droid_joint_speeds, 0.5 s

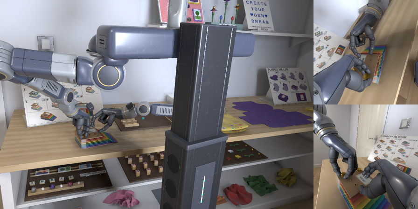R joints 44 31 -98 96 41 -20 23, 420 122 70, 1 68 -74, 78 46 43, 31, tips 15 24 124, 24 70 125, 7 71 126, -10 40 66, -22 39 59. L joints 70 93 -126 116 73 -20 3, 385 201 62, 0 0 -100, -68 73 0, 12, tips 15 -33 124, 24 -59 125, 6 -61 125, -10 -42 57, -22 -41 51. Torso joints 582. Base. Camera -657 515 556, 79 -53 -30, -54 -84 6

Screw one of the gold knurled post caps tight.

[0.00, 0.00, 0.00, 0.00, 0.00, 0.00, 0.00, 0.60, 0.000, -0.002, 0.001, 0.000, 0.000, 0.000, 0.000, 0.000, 0.000, 0.000, 0.000, 0.000, 0.000, 0.000, 0.000, 0.04, -0.30, 0.35, -0.36, 1.22, -0.74, -2.01, 1.00, 0.002, -0.015, -0.007, -0.001, 0.008, -0.004, 0.000, 0.007, -0.004, 0.000, -0.002, -0.001, 0.000, 0.000, 0.000, 0.001, 0.000, 0.000, 0.000]
